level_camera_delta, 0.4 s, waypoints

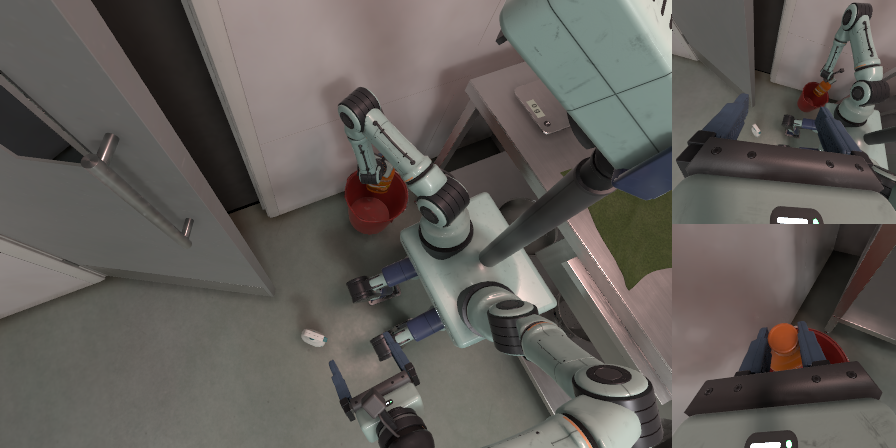R 241 1196 730, 39 64 66, 86 0 -51, 38. L 70 651 7, -30 61 73, 89 -9 44, 94. Camera 1664, 3 93 36, 100 -4 0

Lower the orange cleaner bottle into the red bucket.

R499655499500500500462 L500500499
